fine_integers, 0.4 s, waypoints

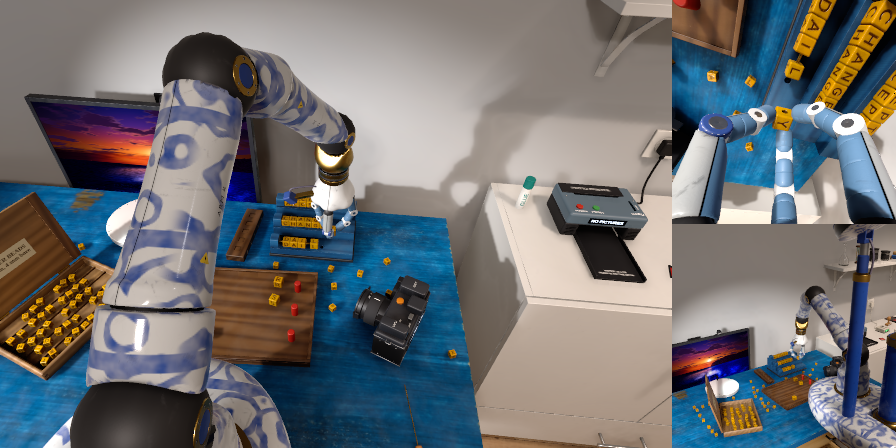R 597 -129 97, 8 0 -100, 99 -15 8, 18, tips 0 -17 147, 16 8 146, -14 8 146. Base. Camera -78 -167 731, 73 3 -68, 7 -100 3
59674,-12901,9742,23345,20163,993,1810,0,-1734,14650,1592,821,14640,-1358,827,14644,0,0,0

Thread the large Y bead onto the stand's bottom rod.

59890,-12362,5947,23618,19568,792,298,0,-1426,14520,1136,549,14432,-914,659,14452,-4,-1,0
